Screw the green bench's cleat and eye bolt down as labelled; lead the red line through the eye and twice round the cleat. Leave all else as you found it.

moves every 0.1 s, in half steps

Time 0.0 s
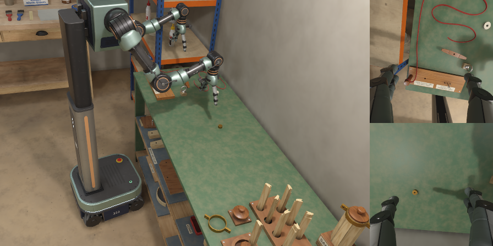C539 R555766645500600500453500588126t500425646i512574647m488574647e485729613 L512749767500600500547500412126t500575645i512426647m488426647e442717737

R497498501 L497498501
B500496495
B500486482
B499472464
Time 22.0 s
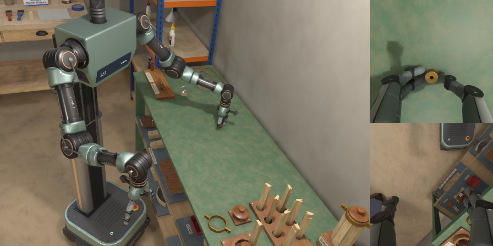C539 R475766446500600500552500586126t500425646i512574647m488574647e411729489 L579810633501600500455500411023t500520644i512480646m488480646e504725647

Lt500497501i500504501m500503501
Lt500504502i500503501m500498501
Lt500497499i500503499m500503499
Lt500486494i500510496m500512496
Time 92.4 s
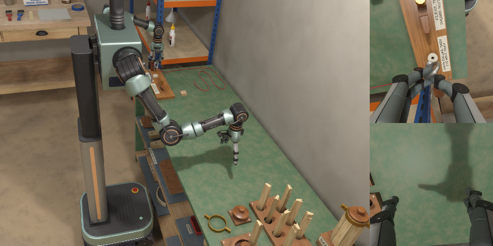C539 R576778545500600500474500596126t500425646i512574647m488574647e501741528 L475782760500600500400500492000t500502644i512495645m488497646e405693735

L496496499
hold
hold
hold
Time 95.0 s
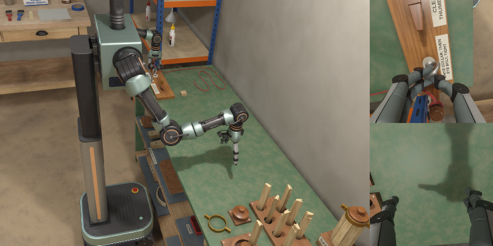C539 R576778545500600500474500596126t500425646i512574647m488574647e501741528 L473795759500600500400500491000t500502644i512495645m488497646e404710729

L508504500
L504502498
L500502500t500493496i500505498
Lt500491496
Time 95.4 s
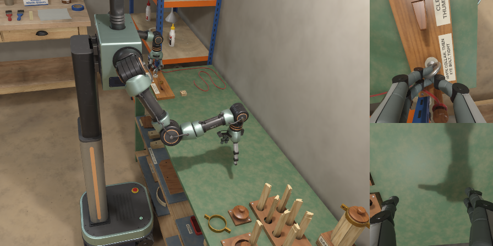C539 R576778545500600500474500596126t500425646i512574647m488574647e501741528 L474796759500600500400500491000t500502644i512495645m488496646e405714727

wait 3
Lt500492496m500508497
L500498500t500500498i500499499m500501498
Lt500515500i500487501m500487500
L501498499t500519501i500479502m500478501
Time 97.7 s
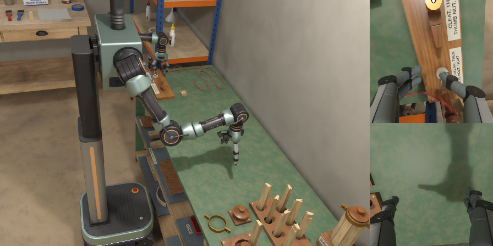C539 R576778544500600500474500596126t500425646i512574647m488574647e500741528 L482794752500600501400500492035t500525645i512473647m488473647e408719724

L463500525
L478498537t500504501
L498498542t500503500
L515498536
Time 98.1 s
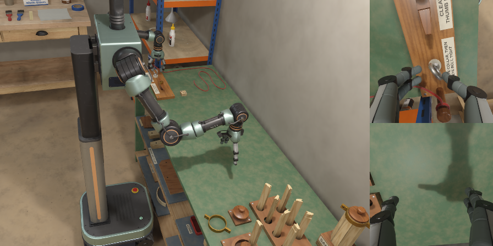C539 R576778545500600500474500596126t500425646i512574647m488574647e501741528 L477794759500600500400500491041t500530646i512473647m488473647e407715727

L530498520
L538498503t500498500
L536498485t500496500
L529498469
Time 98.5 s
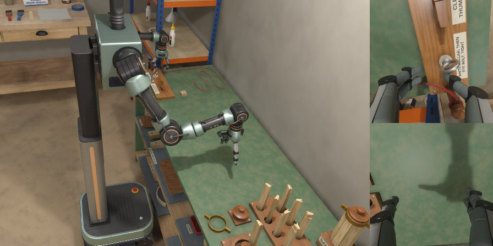C539 R576778545500600500473500596126t500425646i512574647m488574647e501741528 L484795761500600500400500491042t500532646i512473647m488473647e414723724

L510498460t500495499
L492498456500500500500
L472498465
L460498479
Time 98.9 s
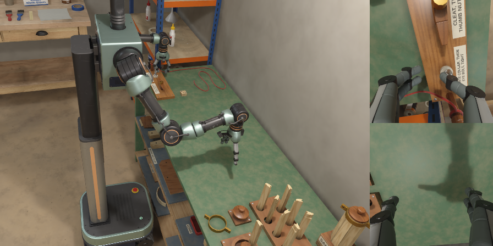C539 R576778545500600500474500596126t500425646i512574647m488574647e501741528 L484795753500600501400500492034t500524645i512473647m488473647e411722723

L456498497t500503501
L459500517t500504501
L473500535t500505501
L488500541
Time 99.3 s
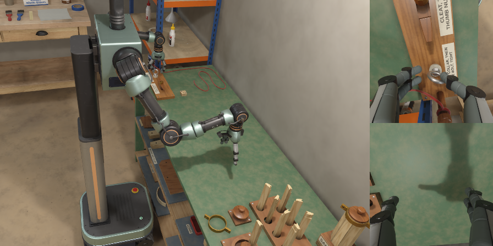C539 R576778544500600500474500596126t500425646i512574647m488574647e501741528 L477795755500600500400500491037t500527645i512473647m488473647e406715726

L510498539t500503500
L526498528
L536496509t500499500
L539496490
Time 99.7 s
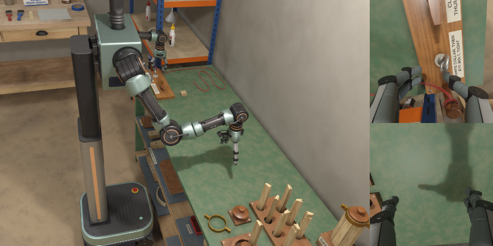C539 R576778545500600500473500596126t500425646i512574647m488574647e501741528 L481795762500600500400500492042t500532646i512473647m488473647e412721725

L530498474t500496500
L519498463
L497498459t500496500
L479498458t500498500
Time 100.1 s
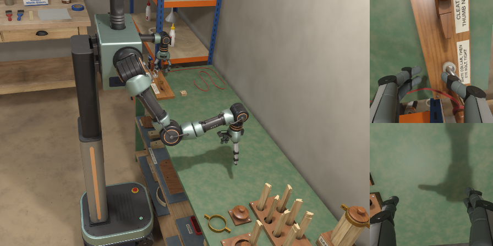C539 R576778545500600500474500596126t500425646i512574647m488574647e501741528 L486795756500600500400500492036t500526645i512473647m488473647e414724722

L462498473
L456500489t500502500
L461500504t500504500
L473498511
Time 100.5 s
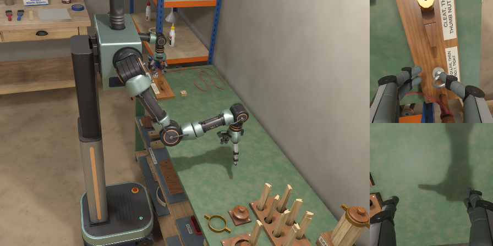C539 R576778544500600500474500596126t500425646i512574647m488574647e501741528 L479795752500600500400500492035t500525645i512473647m488473647e407718725

L485498510t500504500
Lt500503500
hold
Lt500502501
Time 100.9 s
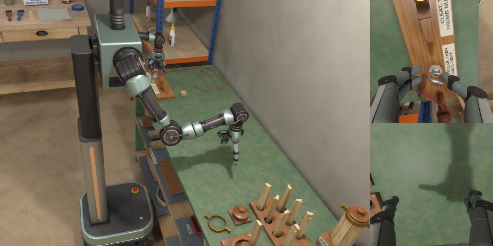C539 R576778545500600500474500596126t500425646i512574647m488574647e501741528 L478795754500600500400500491039t500529645i512473647m488473647e406716726

hold
hold
L497500500
L497500500t500499500
hold
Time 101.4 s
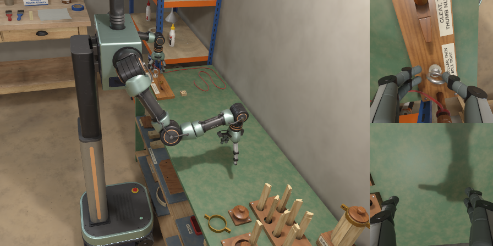C539 R576778545500600500473500596126t500425646i512574647m488574647e501741528 L477795754500600500400500491040t500530646i512473647m488473647e406716726

hold
L495498509t500498500
L492498517t500498499
L497498530t500498499
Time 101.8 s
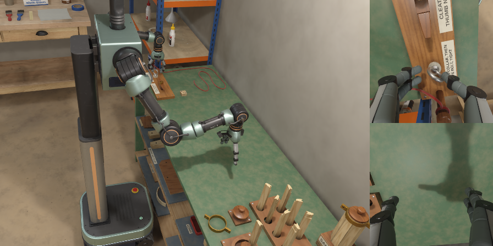C539 R576778544500600500474500596126t500425646i512574647m488574647e501741528 L477795756500600500400500492039t500529646i512473647m488473647e406715726

L508498535t500498499
L522498529
L534498516
L540498496
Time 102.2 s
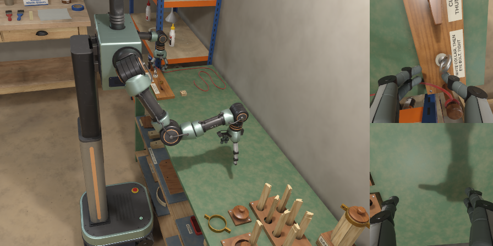C539 R576778545500600500473500596126t500425646i512574647m488574647e501741528 L482795762500600500400500491039t500529645i512473647m488473647e412720725

L536498479
L520498464t500497500
L504498457
L483498459
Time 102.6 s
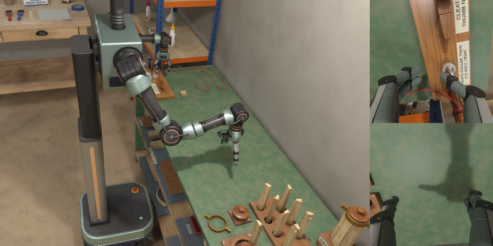C539 R576778545500600500474500596126t500425646i512574647m488574647e501741528 L486795756500600500400500492035t500525645i512473647m488473647e415724722

L469498468t500501500
L457498484
L455500504t500505501
L464500524
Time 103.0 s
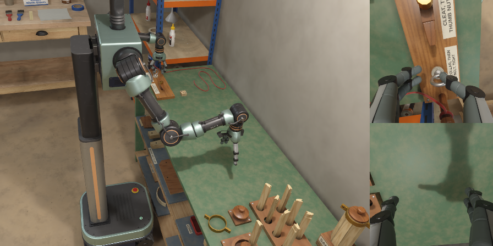C539 R576778544500600500474500596126t500425646i512574647m488574647e500741528 L478795753500600500400500492035t500525645i512473647m488473647e407718725

L478498537t500505501
L498498542t500504501
L514498538
L522498523
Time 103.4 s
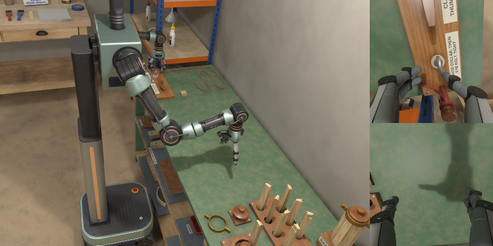C539 R576778545500600500473500596126t500425646i512574647m488574647e501741528 L479796761500600500400500491041t500531646i512473647m488473647e409718726

L521496509
L513488501t500498499
L503476497t500497499
L496464496500496500500t500496499
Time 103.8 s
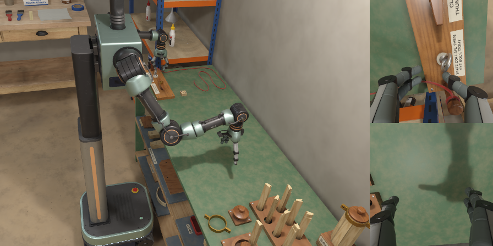C539 R576778545500600500473500596126t500425646i512574647m488574647e501741528 L481793762500600500400500491040t500530646i512473647m488473647e412720725

L493460493500486500500
L490472490500452500500
L487486488500418500500
L485498486500400500500
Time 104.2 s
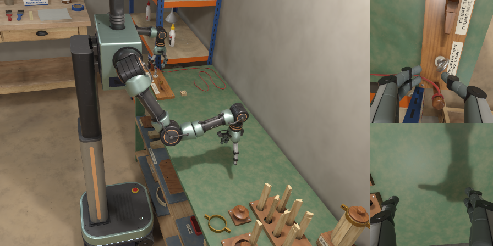C539 R576778545500600500474500596126t500425646i512574647m488574647e501741528 L479788761500600500412500453038t500528645i512473647m488473647e409713728

L484500485501396499500
L484502485501396499500
L484502485499400499500
L485508486499408499500
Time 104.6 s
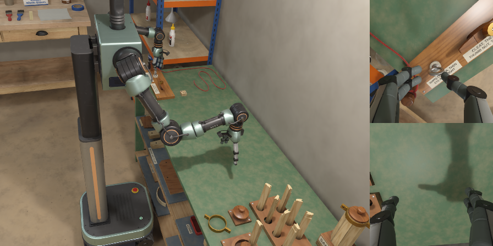C539 R576778545500600500474500596126t500425646i512574647m488574647e501741528 L477789758500600500465500406038t500528645i512473647m488473647e405709730

L487514488500424500500
L491524492500454500500
L496528496
L497526497
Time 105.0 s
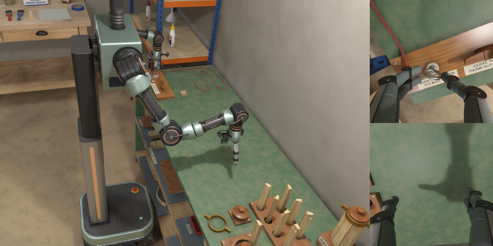C539 R576778545500600500474500596126t500425646i512574647m488574647e501741528 L476795757500600500493500400038t500528645i512473647m488473647e405712728

L499518499
L499508499
hold
hold
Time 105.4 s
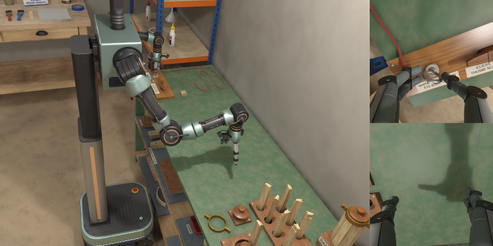C539 R576778544500600500474500596126t500425646i512574647m488574647e501741528 L476797757500600500493500400038t500528645i512473647m488473647e405715726

L497498500501490499500t500501500i500505500m500505500
L497498500501480499500t500501500i500511500m500512500
L497498500500482500500t500493499i500505499m500505499
L499498499t500483495i500509496m500509496
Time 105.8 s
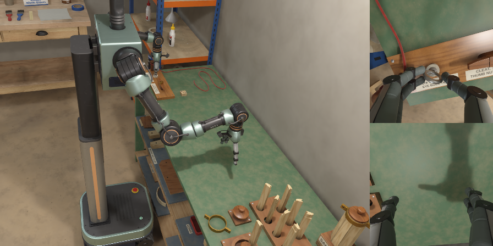C539 R576778545500600500474500596126t500425646i512574647m488574647e501741528 L475797757500600500503500400030t500527645i512480646m488481646e405715726

L500498497500506500500t500471489i500516493m500516493
L499498499500518500500t500473488i500517493m500517493
L497498497500530500500t500483493i500513496m500513496
L496496499501544501500t500487495i500510497m500510497
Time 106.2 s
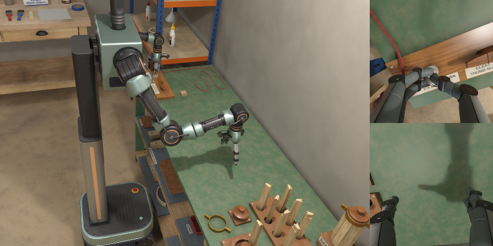C539 R576778544500600500474500596126t500425646i512574647m488574647e501741528 L476797756500600500488500401000t500506638i512496640m488494641e405716726

L494494500503570500500t500490497i500505500m500507499
L493494499501596499500t500493499i500503501m500504500
L493496499500610500500t500496500i500500502m500502501
L492496500501614501500t500499501i500497502m500499501
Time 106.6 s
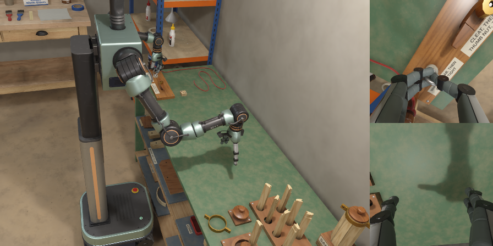C539 R576778544500600500474500596126t500425646i512574647m488574647e501741528 L476797755501600500429500429000t500506641i512496643m488494643e405715726

L490498502501612501500t500502501i500495502m500497501
L490498502501610501500t500504502i500494502m500495501
L492498503500592500500t500506503i500494503m500495502
L493498504500572500500t500506503i500495502m500494502
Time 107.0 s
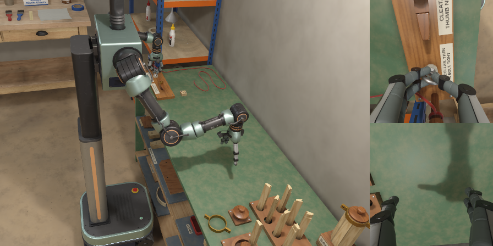C539 R576778544500600500473500596126t500425646i512574647m488574647e501741528 L475797754500600500401500490001t500509643i512490645m488492644e404714727

L495498506500558500500t500505502i500496501
L496496504500548500500m500495502
L496496504500542500500t500504501i500497500m500495502
L497496506503538500500i500498501
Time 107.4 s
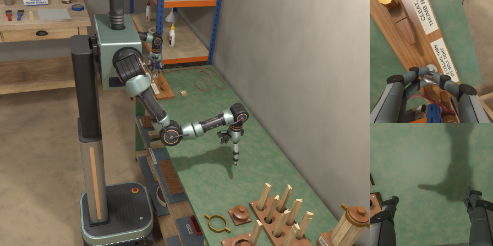C539 R576778544500600500473500596126t500425646i512574647m488574647e501741528 L474797754500600500402500519006t500512644i512487646m488490645e404713727

L499496504503528500500t500504501
L499496504
L499496504500510500500
Lm500495502
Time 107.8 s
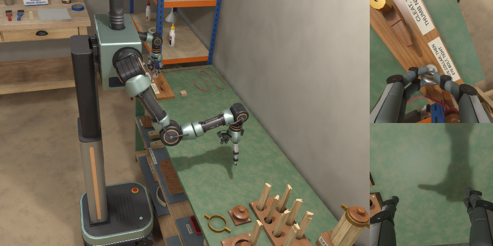C539 R576778544500600500473500596126t500425646i512574647m488574647e501741528 L474797754500600500403500525007t500512644i512485647m488490645e403713727

hold
Li500499500
Lt500509502i500494500m500489502
L499494504t500519502i500484500m500480502
Lt500524502i500478500m500473502
L499492504t500526502m500472502
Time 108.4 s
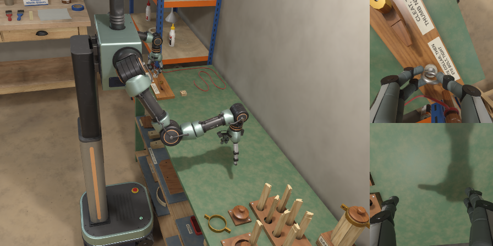C539 R576778544500600500474500596126t500425646i512574647m488574647e501741528 L474797755500600500403500525031t500525646i512473647m488480646e403713727

Lt500519499m500476500
L497494497t500508500i500495500m500491500
L498490496t500502500m500498500
L498486496t500498500
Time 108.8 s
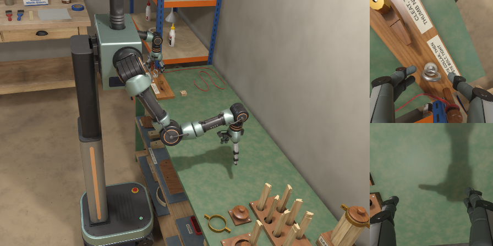C539 R576778545500600500474500596126t500425646i512574647m488574647e501741528 L474796755500600500404500528063t500541646i512463647m488460647e403711728

L500476497
L503466497
L515464490
L528466482
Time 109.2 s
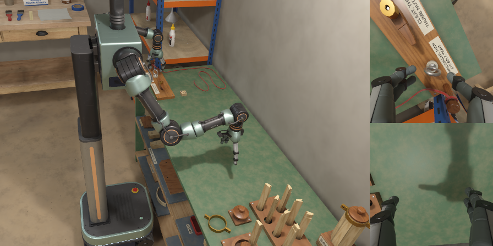C539 R576778545500600500474500596126t500425646i512574647m488574647e501741528 L476790755500600501404500528061t500539645i512462647m488462647e404707730

L531474482
L525480485
L512490490
hold
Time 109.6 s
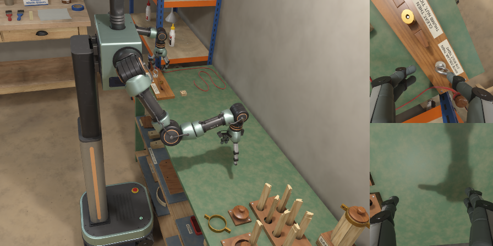C539 R576778545500600500474500596126t500425646i512574647m488574647e501741528 L481786752500600500404500528060t500539645i512462647m488462647e406711729

hold
hold
Lt500502500i500498500m500499500
L499496499t500510503i500489502m500490502
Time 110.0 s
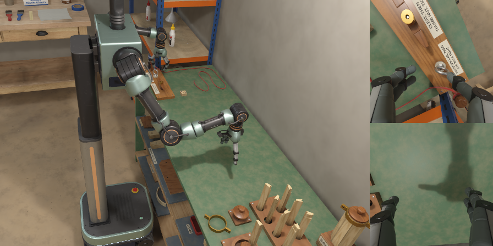C539 R576778545500600500474500596126t500425646i512574647m488574647e501741528 L481786752500600500404500528062t500540645i512462647m488461647e406711729

Lt500522503i500476502m500477502
Lt500528501i500473501m500473501
Lt500524498i500474498m500474498
Lm500483497
